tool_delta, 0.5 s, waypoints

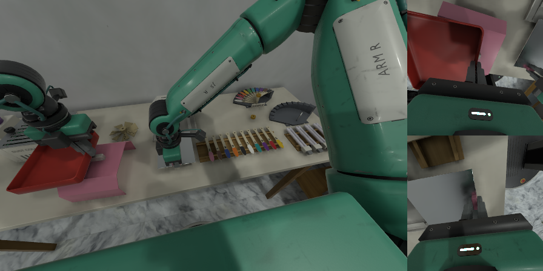R -97 435 250, 0 100 -2, 20 -2 -98, 11. L -337 335 227, 0 100 0, 98 0 21, 2. Base. Head -12 49. Camera 483, 0 75 66, 100 0 0

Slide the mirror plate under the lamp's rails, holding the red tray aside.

R504496513500500499489 L500500500500500500498 B500500500 E501500
